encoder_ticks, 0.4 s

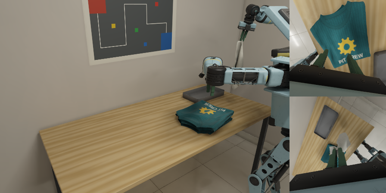R joints 139 20 -92 76 -66 102 106, 464 -94 562, 20 0 -98, -72 -68 -15, 6. L joints 101 58 -92 113 90 -89 -64, 414 284 239, -1 0 -100, 88 -48 0, 60. Torso joints 509. Base. Camera -440 1424 779, 76 -52 -39, -57 -82 -2
3625,2271,1001,2918,1293,3213,3256,6,3192,2709,1005,3334,3076,1035,1321,60,509,0,0,2048

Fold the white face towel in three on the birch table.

3624,2272,1001,2918,1293,3213,3256,7,3192,2707,1005,3333,3076,1035,1321,60,509,-1,68,2048
